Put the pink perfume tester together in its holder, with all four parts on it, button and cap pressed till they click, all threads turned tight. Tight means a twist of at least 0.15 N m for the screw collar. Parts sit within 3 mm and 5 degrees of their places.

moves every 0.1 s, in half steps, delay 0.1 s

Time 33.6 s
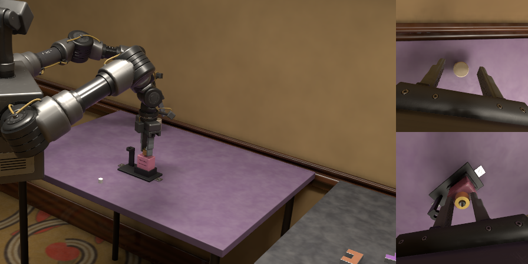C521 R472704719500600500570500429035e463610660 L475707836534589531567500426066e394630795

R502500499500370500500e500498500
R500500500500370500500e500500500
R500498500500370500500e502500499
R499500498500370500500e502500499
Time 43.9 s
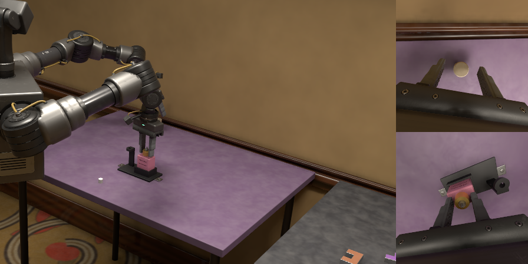C521 R472705719500600500409500542035e467618660 L475707836534589531567500426066e394630795

R500498500500372500500e484468502
R500498500500370500500
R499498498500368500500
R499500498500370500500
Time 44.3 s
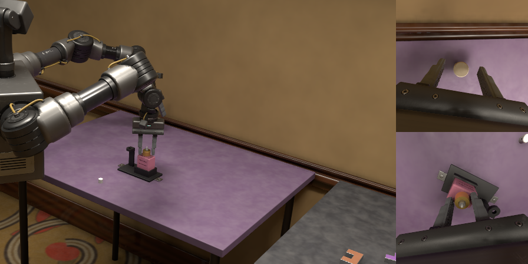C521 R472705719500600500409500459035e464612660 L475707836534589531567500426066e394630795

R500500500500370500500e493490501
R500500500500370500500e499498498
R500500500501370502500
R502498499500370500500e499496498
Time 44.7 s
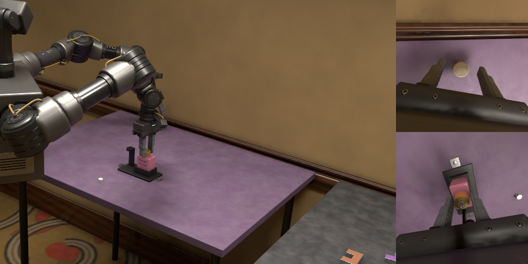C521 R472705719500600500461500408035e463610660 L475707836534589531567500426066e394630795

R500500500500370500500e502502499
R498500501500370500500e506508498
R500500500500370500500
R500500500500372500500e499498498
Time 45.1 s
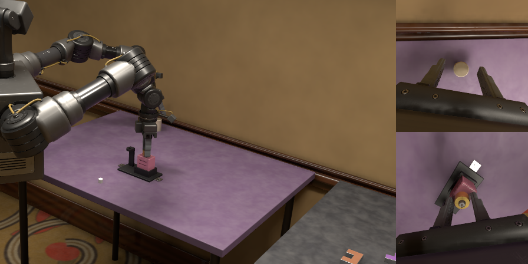C521 R472705719500600500553500415035e463611661 L475707836534589531567500426066e394630795

R500500500500370500500e500500497
R500500500500370500500e503504498
R502498499500370500500e502500499
R502500499500370500500e503502498
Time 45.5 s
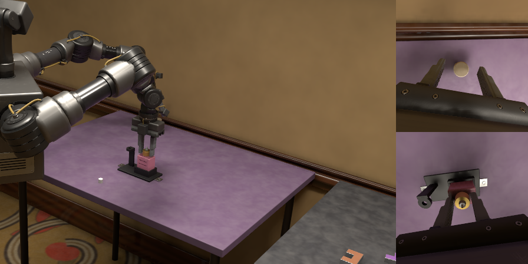C521 R472705719500600500599500485035e463611660 L475707836534589531567500426066e394630795

R499500498500370500500e502500499
R500500500500370500500e500500500
R500498500500374500500e500500500
R500500500500394500500
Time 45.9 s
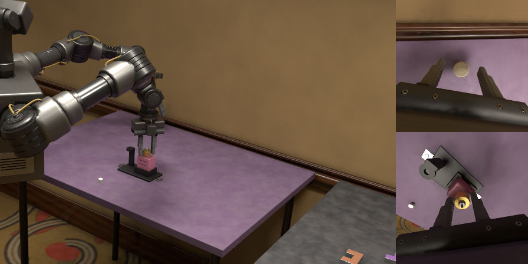C521 R472705719500600500583500556035e463611660 L475707836534589531567500426066e394630795

R500500500500422500484e500500500
R499500498500458500500
hold
hold
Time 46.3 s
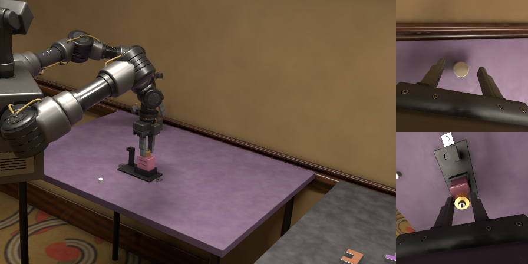C521 R472705719500600500558500581027e463611660 L475707836534589531567500426066e394630795

R500500500500500500500
hold
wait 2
R500500500500548500500
R500500500500596500500
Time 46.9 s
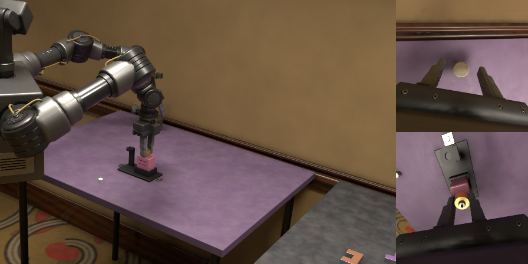C521 R472705719500600500559500580027e463611660 L475707836534589531567500426066e394630795

R500500500500628500500
R500500500500632500500
R500500500500632500500
R500500500502632499500e512520496
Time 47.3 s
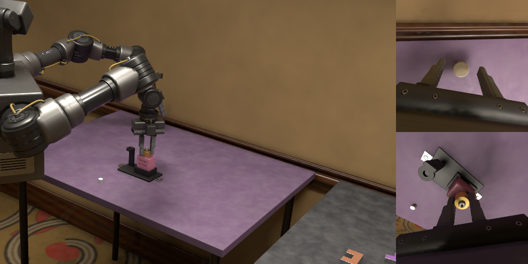C521 R472705719500600499600500501027e467617660 L475707836534589531567500426066e394630795

R500500500502632499500e509512495
R500500500500632500500e503504498
R500500500500632500500e500500500
R500500500500634500500e497494500
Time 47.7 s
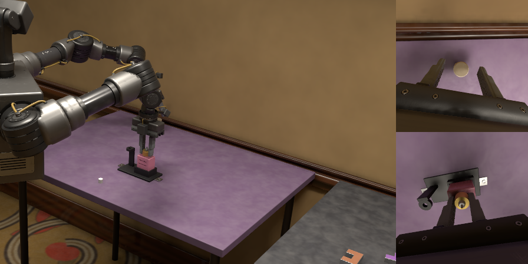C521 R472705719500600500565500424027e467619660 L475707836534589531567500426066e394630795

R500500500500632500500e498498501
R500500500500634500500e500500500
R500500500500634500500e500500500
R500500500500630500500e500500500
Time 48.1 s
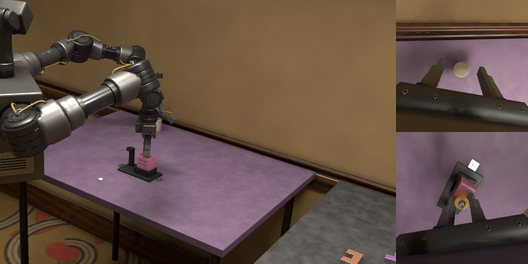C521 R472705719500600500483500401027e467618659 L475706836534589531567500426066e394630795

R500500500500610500500e498498501
R500500500500588500500
R500500500500574500500
R500500500500570500500e500500500
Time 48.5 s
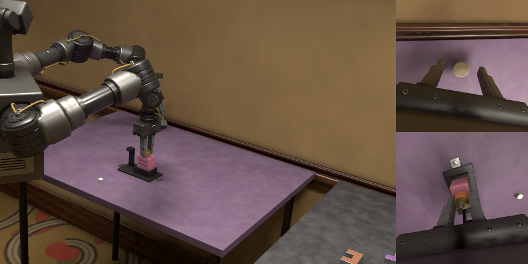C521 R472705719500600500432500427027e468619659 L475707836534589531567500426066e394630795

R500500500500570500500
R500500500500570500500e497496502
R500500500500570500500e498498501
R500500500500570500500
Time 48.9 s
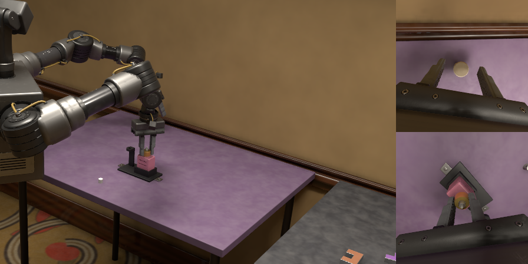C521 R472705719500600500405500470027e467619660 L475707836534589531567500426066e394630795

R500500500500570500500e498498501
R500500500500488500500e498498501
hold
hold
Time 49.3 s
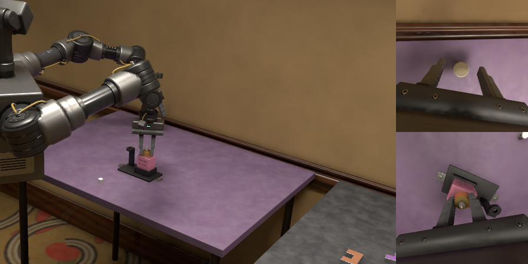C521 R472706719500600500402500481027e467619660 L475707836534589531567500426066e394630795

hold
hold
R500500500500536500500
R500500500500566500500e502502499
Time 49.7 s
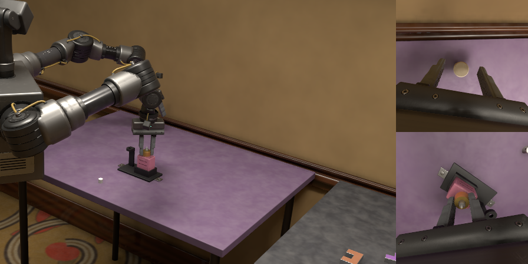C521 R472706719500600500403500477027e468619660 L475707836534589531567500426066e394630795

R502500499500562500500
hold
hold
hold
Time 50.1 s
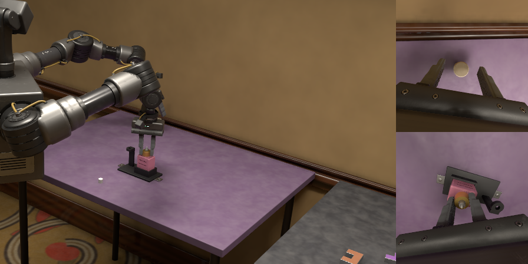C521 R472706719500600500400500508027e468619660 L475707836534589531567500426066e394630795

R500500500500502500517
hold
hold
hold
hold
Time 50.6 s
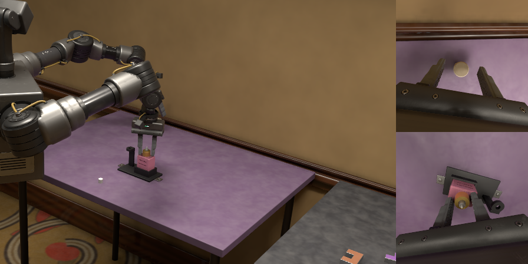C521 R472706719500600500400500509044e468619660 L475707836534589531567500426066e394630795

hold
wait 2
R499486498500480500500
R499470498500456500500
R499450498503424498500
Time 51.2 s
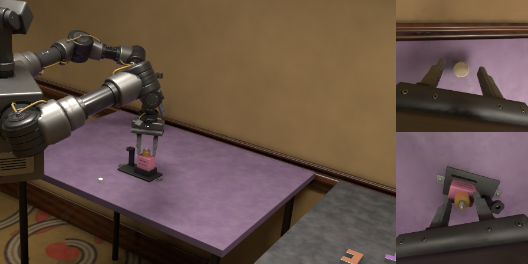C521 R472703719500600500400500497044e467617659 L475707836534589531567500426066e394630795

R495442497506400495500e489432473
R476450486509396493500
R456468473511404491500
R441486467513412490500
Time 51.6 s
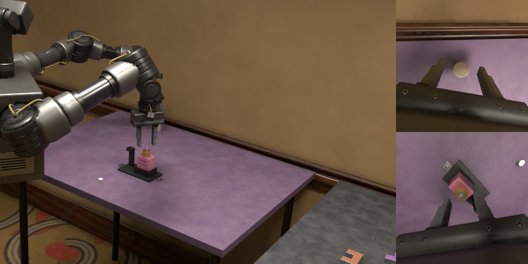C521 R468694717503600506422506438044e467605653 L475707836534589531567500426066e394630795

R439496464513412487500
R437506465510412484500e506468462
R439510464509414483500e502472473
R440516466508416481500e498478481
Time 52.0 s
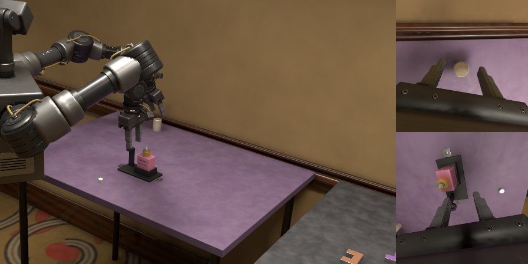C521 R457695711506599515464516408044e468599645 L475707836534589531567500426066e394630795

R443518466507416479500e499484488
R443524466506416478500e495490497
R444526468506416475500e494494505
R445532469505418473500e491502515
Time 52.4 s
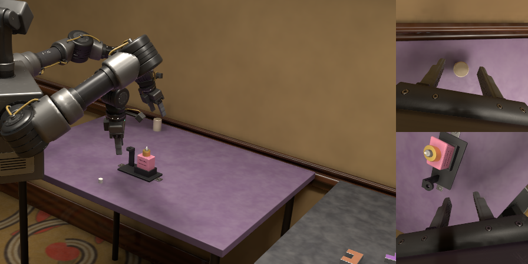C521 R445699703509596525528522407044e468597644 L475707836534589531567500426066e394630795

R448536472506418472500e490508523
R453546473504416469500
R460550475504414466500
R472552484503418465500
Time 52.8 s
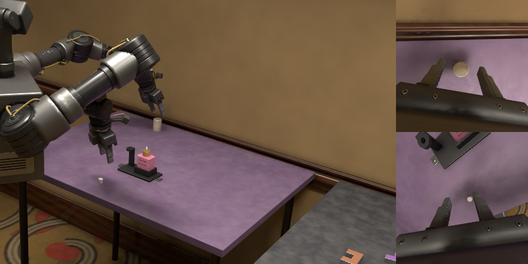C521 R436707698512593534577513437044e466600650 L475706836534589531567500426066e394630795

R484548492501426466500
R493538498500452477500
R499526498
R500514500
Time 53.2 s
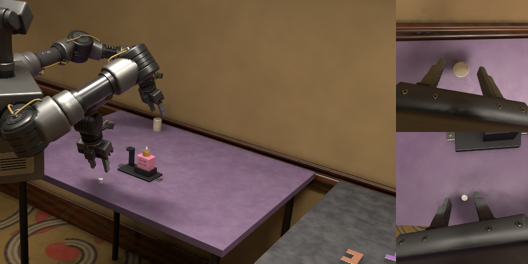C521 R434714697514591540594500467044e466608655 L475707836534589531567500426066e394630795

R500506500
hold
hold
hold
R502512499500500500488
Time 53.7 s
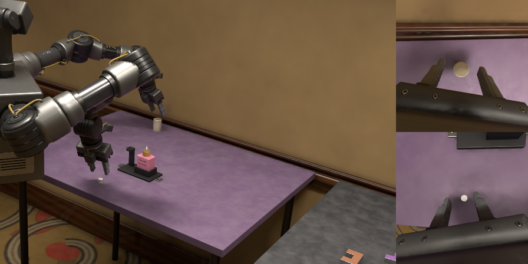C521 R434716697514591540595500467044e466609655 L475707836534589531567500426066e394630795

R503526498e502520509
R503536498
R502538499
R500532500
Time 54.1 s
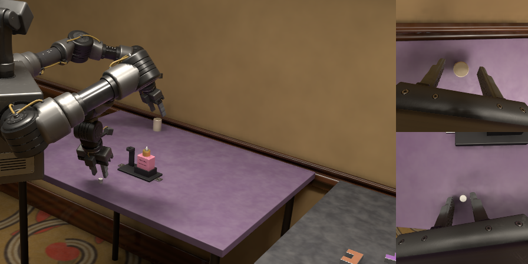C521 R434720697514591540595500467032e467614657 L475707836534589531567500426066e394630795

R500524500
hold
R499504498
hold
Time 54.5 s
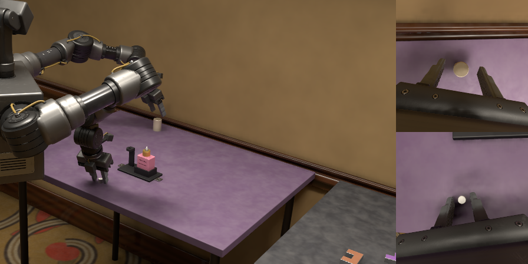C521 R434724697514591540595500467032e468617658 L475707836534589531567500426066e394630795

R499500498500500500468
hold
hold
hold
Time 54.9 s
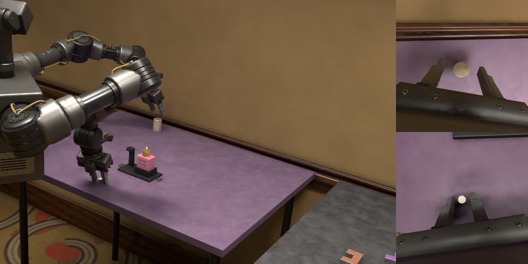C521 R434725697514591540595500467017e468617658 L475707836534589531567500426066e394630795

hold
hold
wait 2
R503480500500504500500
R506456501500506500500
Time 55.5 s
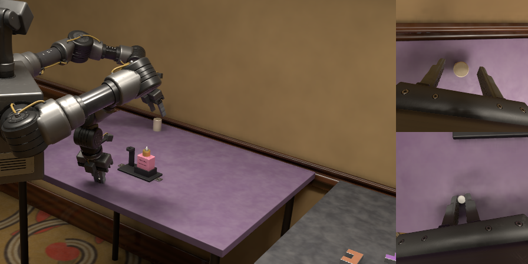C521 R435723697514591539594500466014e468616658 L475707836534589531567500426066e394630795

R515428506500508500500
R526412510500508500500
R544408521500510500500e500420442
R558414528500510500500e505432438
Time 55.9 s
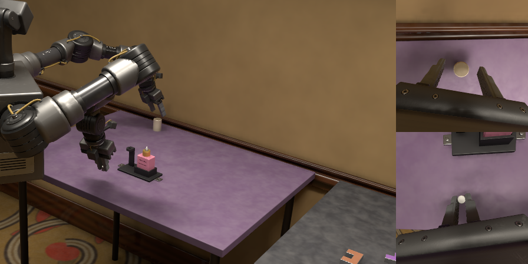C521 R439709699516591539592500462014e467602650 L475706836534589531567500426066e394630795

R571424536500510500500e509450440
R579432540500510500500e511468446
R587444543500510500500e512482457
R587454543500510500500e511492471
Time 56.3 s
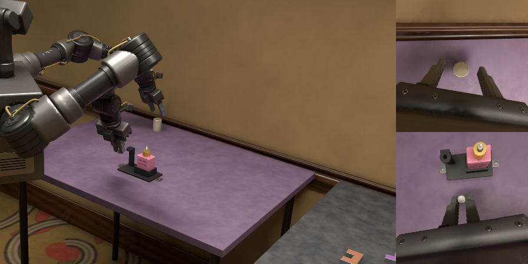C521 R453695706518591537590500455014e469595640 L475707836534589531567500426066e394630795

R585472540502510499500e512502486
R571488536502510499500
R550506525502508499500
R528516513500506500500
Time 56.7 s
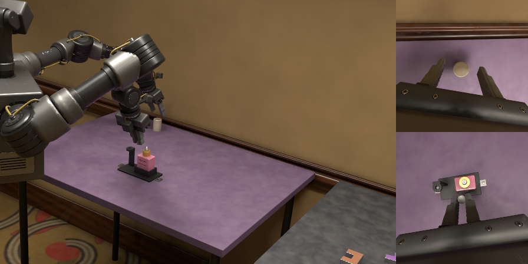C521 R468692714521591536586500450014e471596639 L475707836534589531567500426066e394630795

R511514504
hold
hold
hold
hold
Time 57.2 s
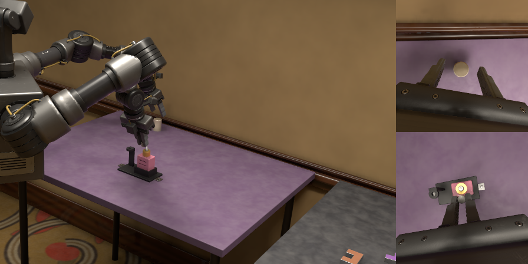C521 R469694714521591536586500449014e471598640 L475707836534589531567500426066e394630795

R507500509
R512502519
R514504525
R512506521
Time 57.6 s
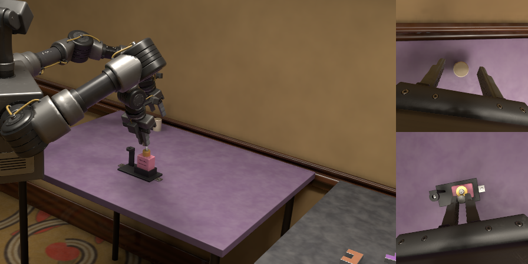C521 R471694717521591536586500449014e471599641 L475707836534589531567500426066e394630795

R510508515
R506508508
R502506503
R500506500
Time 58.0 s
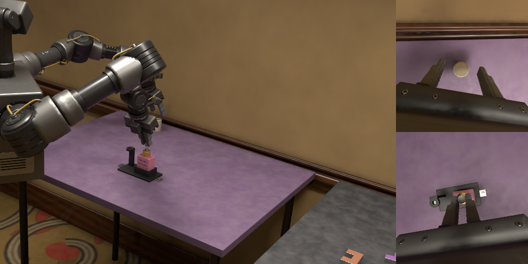C521 R472696719521591536586500449014e471601643 L475707836534589531567500426066e394630795

R500506500
R500508500
R500508500
R499508498
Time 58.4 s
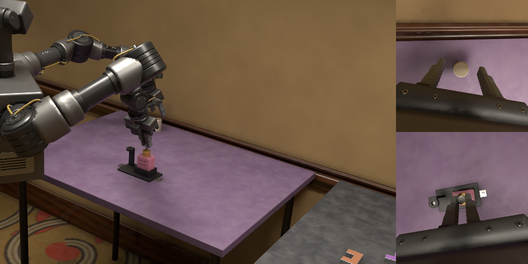C521 R472697719521591536586500449014e472602643 L475707836534589531567500426066e394630795

hold
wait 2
R500504500
R500510500
R500514500
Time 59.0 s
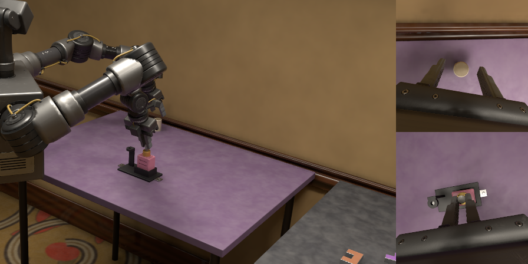C521 R472698719521591536586500449014e472602643 L475706836534589531567500426066e394630795

R500518500
R500522500
R500528500
hold
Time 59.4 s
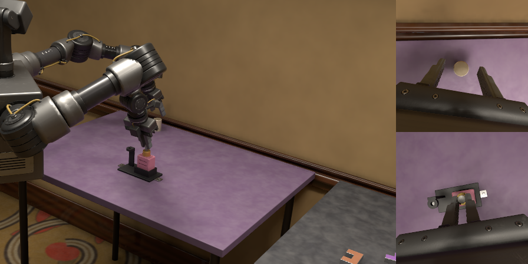C521 R472698719522590537586500449014e472603643 L475706836534588532567500426066e394630795

R500526500497500502500
hold
hold
R500514500
R500504500495500504524
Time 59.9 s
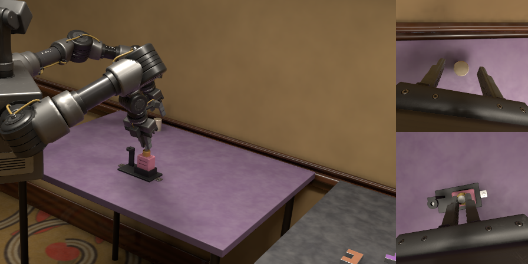C521 R472698719522590537586500448014e472603643 L475706836534589532567500426066e394630795

R500502500
hold
hold
hold
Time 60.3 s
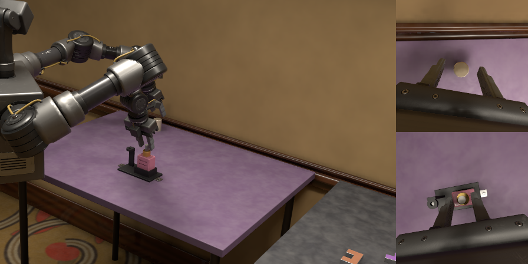C521 R472698719521591536586500448038e472603644 L475706836534589531567500426066e394630795

hold
hold
hold
R503476498500504500500 L500518497500500500488
R508456491500508500500 L500536497
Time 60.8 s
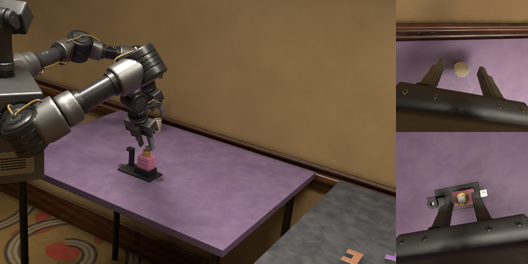C521 R472697719521591535585500448038e472602643 L475707836534589531567500426066e394631795

R534454466502514499500e499464460 L500550497
R561474435500518500500e516476439 L500548500
R582496413500522500500e532492424 L502542499
R588512405500522500500e540506421 L503530498500500500460
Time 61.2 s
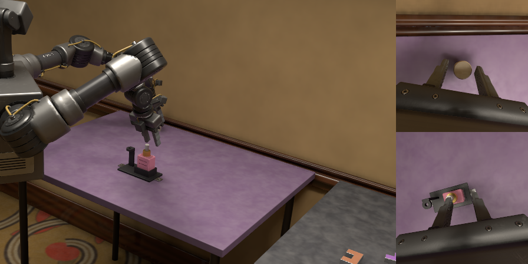C521 R484691707526591533578500437038e474597633 L475717836534589531567500426047e396636795

R588524405502522499500e540516421 L500518497500500500460
R586526409502522499500e535520424 L500508500500500500460
R578524418500520497500
R567520430499518498500
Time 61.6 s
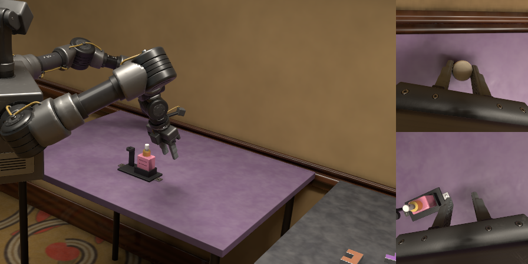C521 R498696692531590530570500428038e481601619 L475718836534589532567500426035e396637795

R549514449500516500500
R534508466502514499500
R518504484e509512485
Re505508493
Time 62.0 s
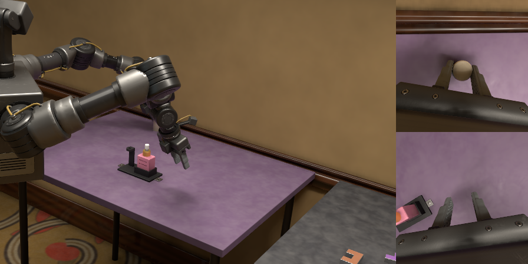C521 R506698684534590528563500422038e484603612 L475718836534589532567500426035e396637795

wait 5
R501500502
hold
hold
hold
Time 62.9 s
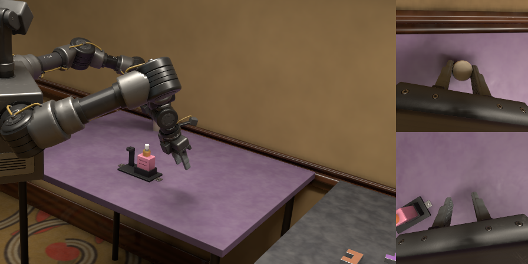C521 R506698684534590528563500422038e484604612 L475718836534589531567500426035e396637795

L498482497500504500500
L497456490498510501500
L497428464498514501500
L493416432498518501500
L492420405500520503500
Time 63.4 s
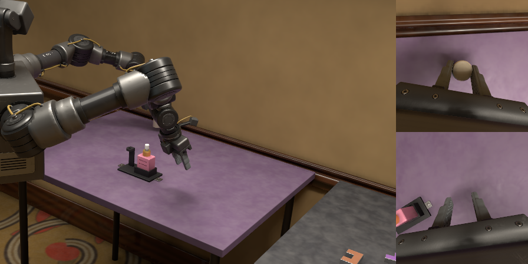C521 R506698685534590528563500422038e484604612 L475707830536589528561500421035e392630797

L489432392500520503500
L490444381498520501500
L488452377498520501500e483452495
L488458375497520502500
